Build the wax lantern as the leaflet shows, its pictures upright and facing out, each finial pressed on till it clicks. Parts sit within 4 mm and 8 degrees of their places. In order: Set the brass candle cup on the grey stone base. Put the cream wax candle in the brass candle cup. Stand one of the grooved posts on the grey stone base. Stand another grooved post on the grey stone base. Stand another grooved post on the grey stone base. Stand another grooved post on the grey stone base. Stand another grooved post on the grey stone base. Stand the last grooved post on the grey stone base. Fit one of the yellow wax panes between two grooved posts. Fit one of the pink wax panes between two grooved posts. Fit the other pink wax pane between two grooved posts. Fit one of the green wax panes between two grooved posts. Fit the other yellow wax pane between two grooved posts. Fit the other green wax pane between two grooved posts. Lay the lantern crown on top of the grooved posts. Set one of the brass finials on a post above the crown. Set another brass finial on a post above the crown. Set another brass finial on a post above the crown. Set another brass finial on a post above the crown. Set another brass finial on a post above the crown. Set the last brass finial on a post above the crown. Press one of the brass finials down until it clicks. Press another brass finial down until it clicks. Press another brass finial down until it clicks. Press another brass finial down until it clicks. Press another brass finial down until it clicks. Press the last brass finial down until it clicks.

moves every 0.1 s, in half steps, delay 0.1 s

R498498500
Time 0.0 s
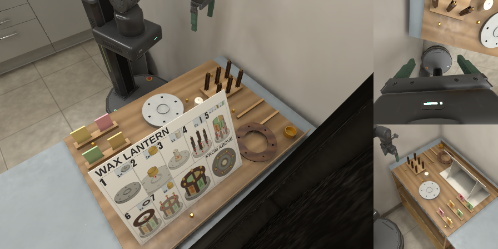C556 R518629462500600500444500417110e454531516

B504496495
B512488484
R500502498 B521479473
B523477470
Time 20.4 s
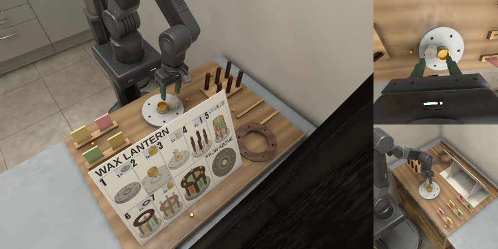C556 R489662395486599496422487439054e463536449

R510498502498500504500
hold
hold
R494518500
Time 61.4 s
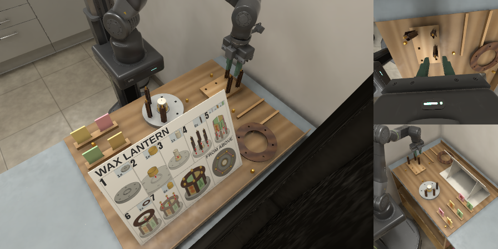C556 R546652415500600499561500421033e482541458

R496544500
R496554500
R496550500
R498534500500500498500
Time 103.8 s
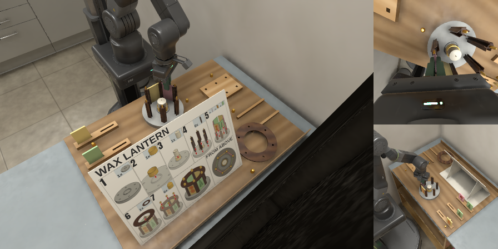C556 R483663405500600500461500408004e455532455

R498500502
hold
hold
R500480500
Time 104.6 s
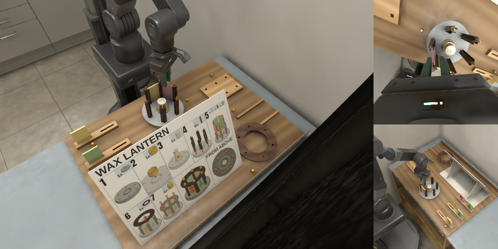C556 R481652399500600500446500416020e449530458

R456490381500594500500
R452500375500600502500
R452504375500602502500
R452504375498602500500
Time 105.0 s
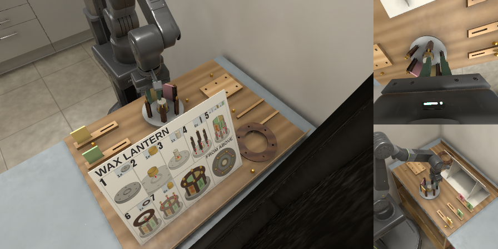C556 R472651376500600501406500465023e451533447

R452504375498602500500
R452502375498602502500
R452502375498602502500
R456510385498594500500
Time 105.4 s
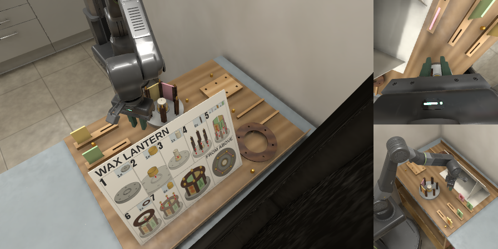C556 R462652348500600500408500539023e452541428

R463524405498580500500
R475532436498556500500
R490534472
R500524496
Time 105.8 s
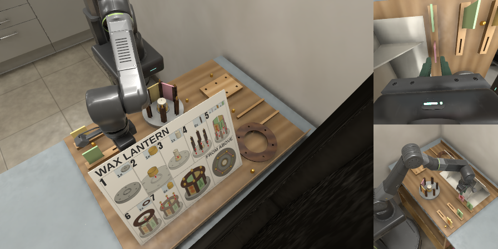C556 R455657330500600500439500579023e450552411

R502510504500500500500
hold
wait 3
R500498504
R500496506
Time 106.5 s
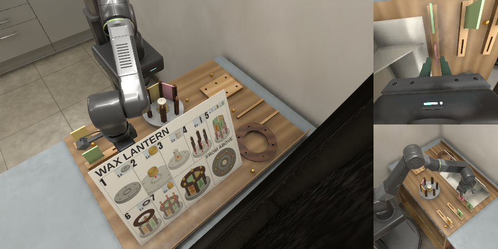C556 R455660330500600500440500580023e451553409

hold
hold
hold
R502514502498500500500
R504530502
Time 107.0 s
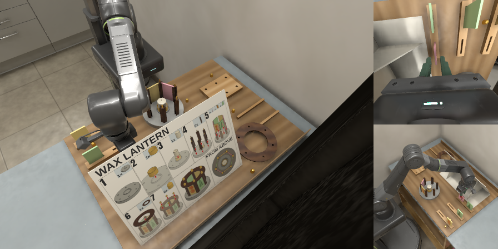C556 R455660330500600500439500580023e451553410

R502538502
R500534502
R500522502
R500512504
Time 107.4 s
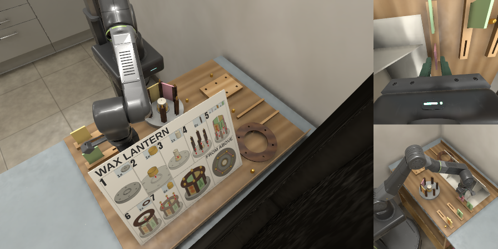C556 R455667330500600500439500580023e452556407

hold
hold
hold
R500498502500500500477
hold
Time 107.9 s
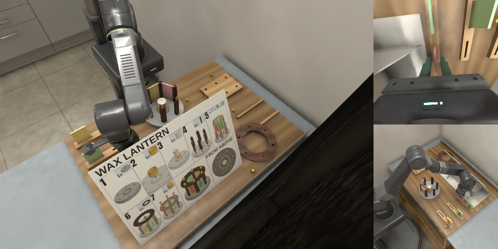C556 R455669330500600500439500580023e452556406

hold
hold
hold
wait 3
R500474502
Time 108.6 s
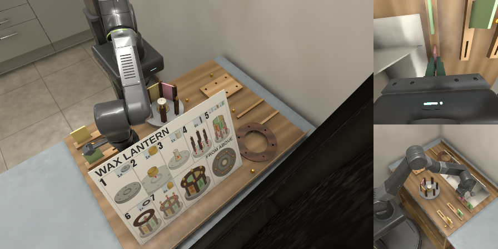C556 R455669330500600500439500580004e452556406

R502450508500494500500
R512440534500462500500
R523444560500428500500
R527448578500410500500
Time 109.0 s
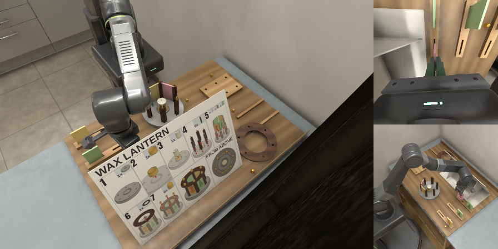C556 R457659335500600500425500567004e451552411

R527452582500404500500
R527454582500400500500
R529454582500400502500
R529454582502402502500
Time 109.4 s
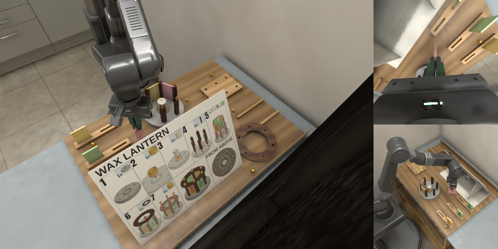C556 R463649352500600499400500500004e451541427

R527454584502402500500
R527454582502400500500
R527454582500402500500
R525462574500412500500
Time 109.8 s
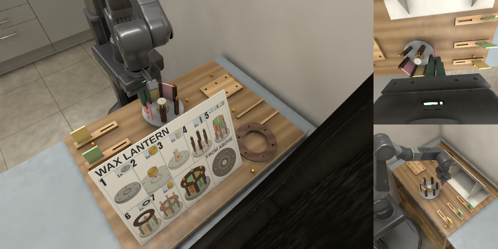C556 R469639369500600500426500433004e449534444

R519474562502426500500
R511498536502456500500
R504516512
R500516500
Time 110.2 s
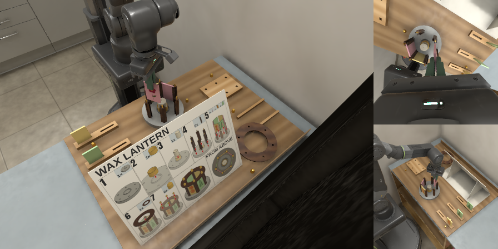C556 R472636380500600500462500408004e446531455

hold
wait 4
R500500500
hold
R498500500
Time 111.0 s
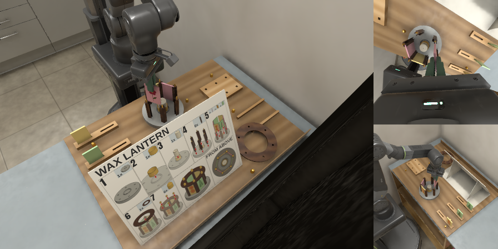C556 R473638379500600500462500408004e447531454

hold
hold
R500506502
R498514502
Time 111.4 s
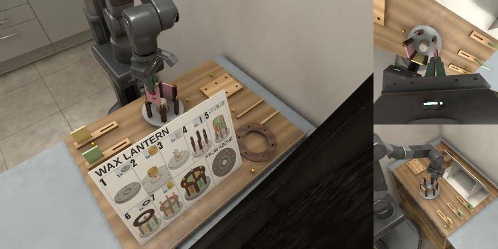C556 R472638379500600500461500408004e447531454

R498516502
R500518502
R500524502
R500530502
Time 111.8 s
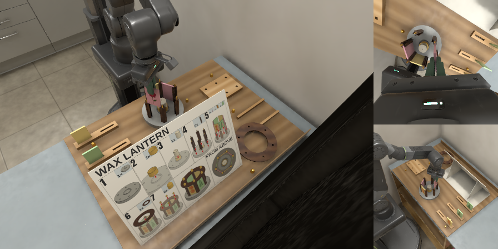C556 R472641379500600500461500408004e448531452

R498542502
R500554500
R500558500
R500556500
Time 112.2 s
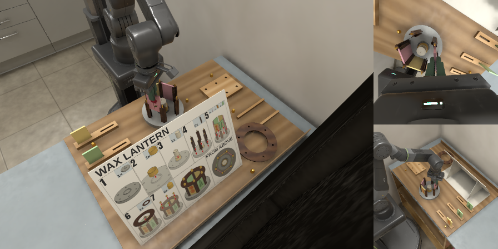C556 R472651379500600500461500408004e451533447

R498548502
R498536502
R500524502
R500514502
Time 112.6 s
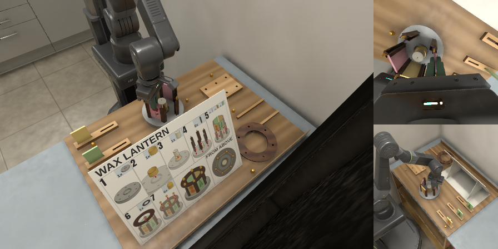C556 R472661379500600500461500408004e454536441

hold
R498500502
hold
hold
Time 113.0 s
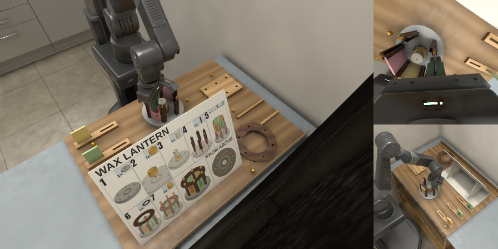C556 R472663379500600500462500408004e455537440

R500500502500500500516
hold
hold
hold
hold
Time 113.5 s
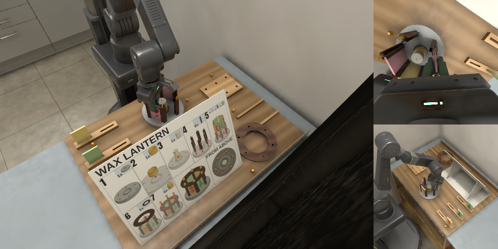C556 R472663379500600500461500408020e455537440

hold
R500480500
R500448500
R482440488500520500500
R449464463500558500500
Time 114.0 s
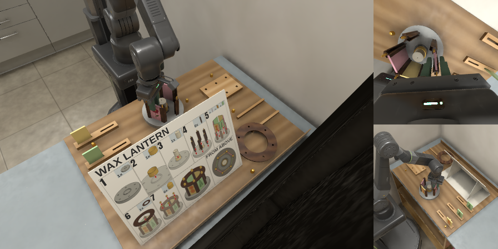C556 R472659379500600500461500408020e453535443

R427490439500586500503
R419500431500596500500
R419502431500596500500
R417502433500596502500
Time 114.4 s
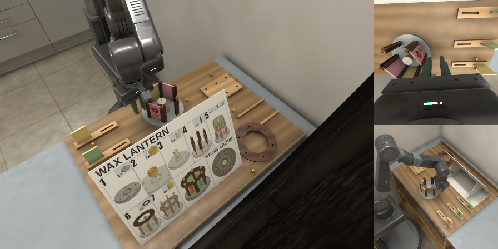C556 R459654368500600500419500442020e448536438

R417502433500598502500
R419502433498598500500
R419502433498598500500
R419502433500598500500
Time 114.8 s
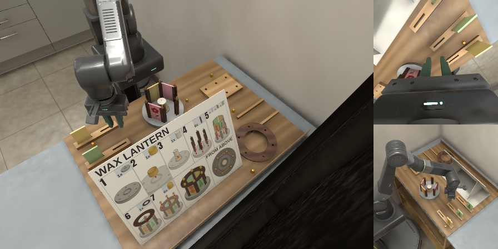C556 R441655353500600500401500511023e443540427

R423504435500592502500
R431506443500582502500
R451512461498560500500
R478522484498528500500
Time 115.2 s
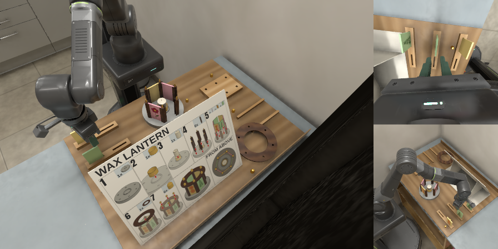C556 R425656338500600501430500571023e437547415

R498522500
R502510504
hold
hold
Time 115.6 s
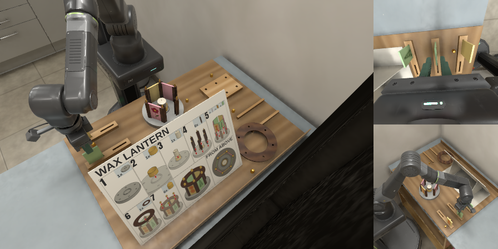C556 R422660336500600500439500579023e435549412

hold
hold
R502498504
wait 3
R500512504
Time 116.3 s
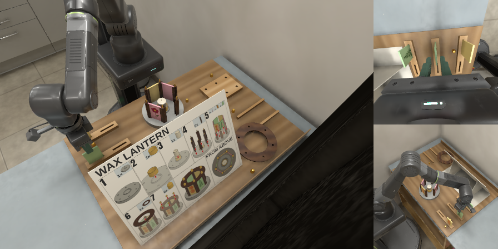C556 R422660336500600500439500579023e435549412

R500528504500502500500
R500534504
R502532502
R502522504
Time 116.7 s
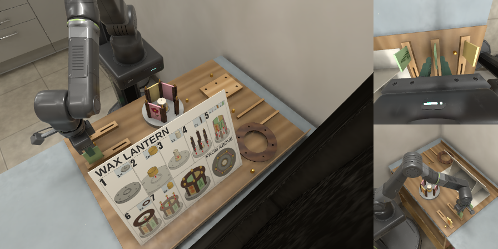C556 R422666336500600500440500580023e435551410

R500512502
R500504502
hold
hold
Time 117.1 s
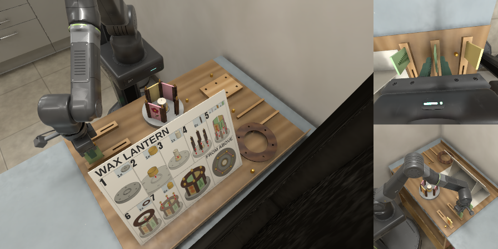C556 R422669336500600500440500580023e436552408

R500498504500500500477
hold
R500498502
hold
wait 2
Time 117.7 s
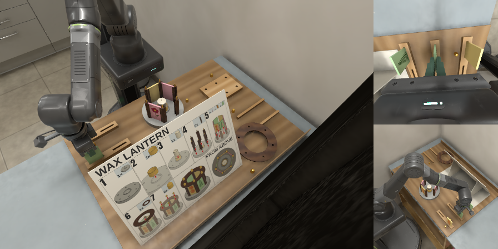C556 R422669336500600500440500580004e436552408

hold
hold
R500472502
R504448508500496500500
R527442536498482500500
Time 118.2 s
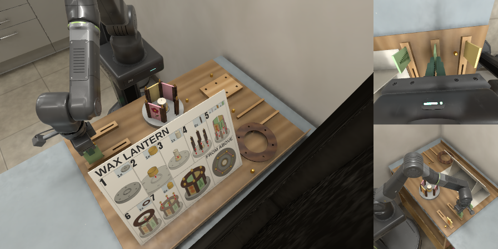C556 R422665336500600500439500580004e436552409

R549448565500466500500
R563450583500454500500
R567452591500450500500
R569452591500450500500
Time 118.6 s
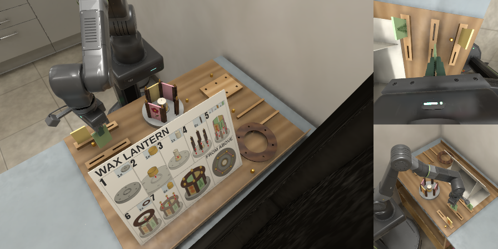C556 R435653353500600499418500557004e440540428

R569452591502450500500
R569454591502450500500
R569454591502452500500
R569454591502452500500
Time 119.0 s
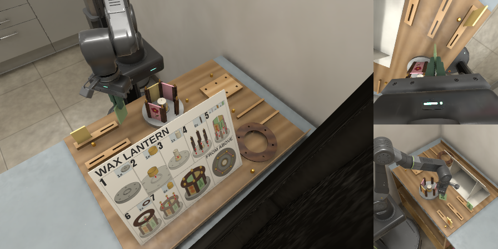C556 R449643372499600500403500523004e442532448

R569456589500450500500
R561462581500454498500
R551474567502464498500
R531496540502478500500
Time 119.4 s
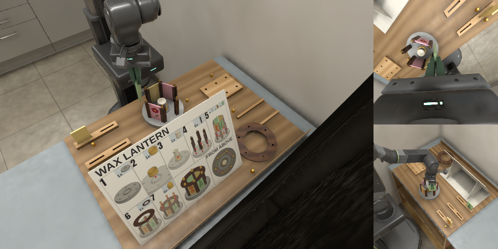C556 R461636388500600499400500493004e440529462

R512514512
R502516500
hold
hold
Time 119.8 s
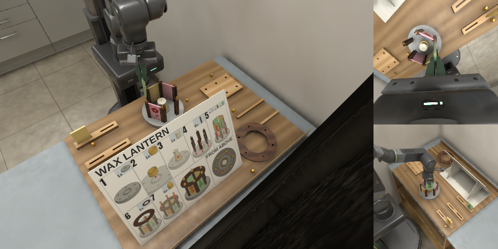C556 R464638391500600500401500487004e440528465

hold
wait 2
R498500498
hold
hold
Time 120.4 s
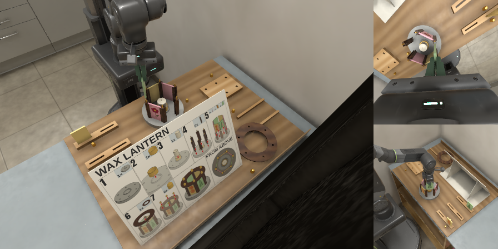C556 R464638390500600500401500487004e440528464

hold
R502508502
R502514502
R502518500
R500518500
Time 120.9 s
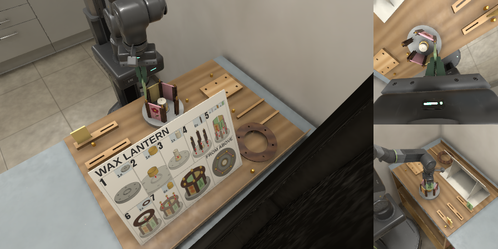C556 R464639390500600500401500487004e441529463

R500524502
R500530502
R500544502
R500554500
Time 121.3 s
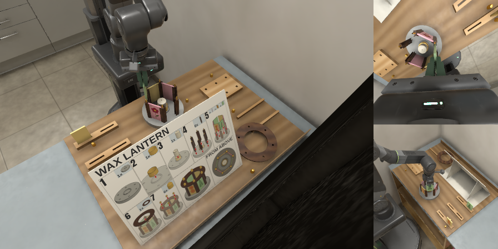C556 R464646390500600500401500487004e444530459

R500558500
R500556500
R500548502
R498536502
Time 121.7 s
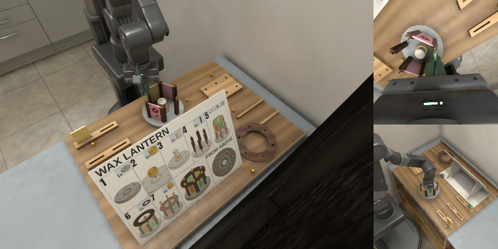C556 R464657390500600500401500487004e447531452

R498524500
R500514502
R500506502
hold
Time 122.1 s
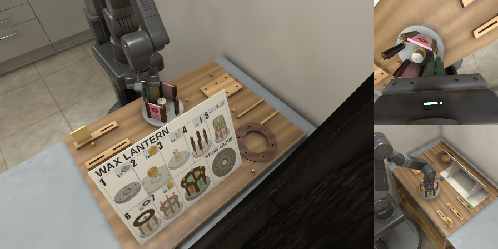C556 R464663390500600500401500487004e450533448

hold
R500500502500500500516
hold
hold
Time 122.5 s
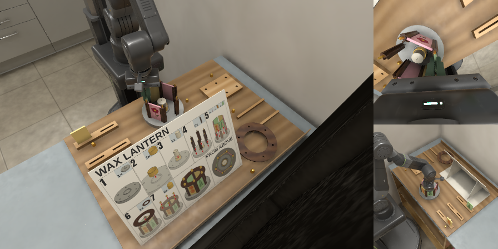C556 R464663390500600500401500487004e450533447

hold
R500480500
R498448500
R474442486500512500500
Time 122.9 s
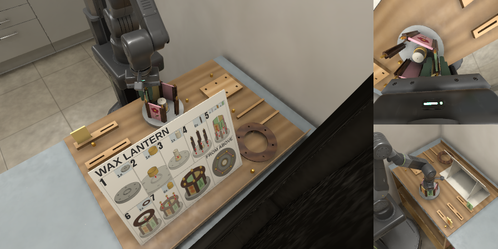C556 R464660390500600500401500487020e449533449

R433466463500536500500
R401490441500552500503
R389500434500558500500
R385504434500560500500
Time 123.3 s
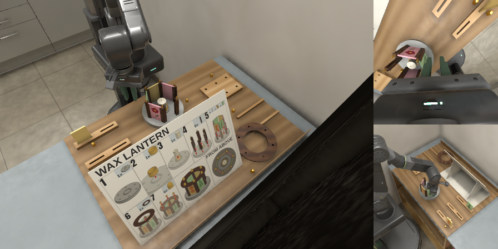C556 R449654381500600500401500515020e443532450

R385504434500560500500
R387504434498560502500
R387504434498560502500
R391506438500556502500
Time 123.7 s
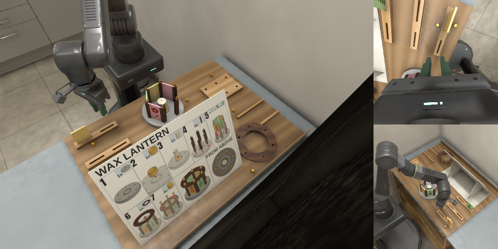C556 R425655367501600500417500556023e437535438

R401508443500550502500
R431516459500536502500
R470524482
R494522498498504500500
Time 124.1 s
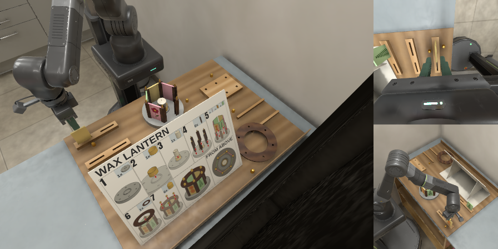C556 R407658356500600501439500579023e429541426

R502510502
hold
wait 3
R502498504
hold
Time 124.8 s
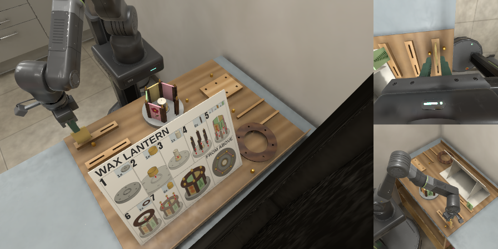C556 R407660356500600500439500579023e428542424

hold
hold
R502514504500500502500
R502530506
R502536504
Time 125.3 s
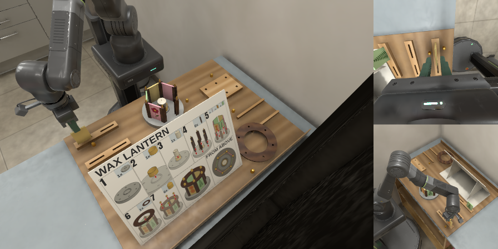C556 R407661356500600500439500579023e429542423

R500532502
R500524502
R500514504
hold
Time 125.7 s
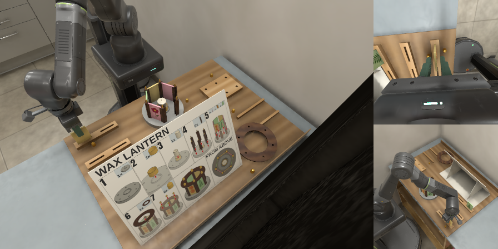C556 R407668356500600500439500579023e428545419

R502500502
R502498502500500500477
hold
R500498502
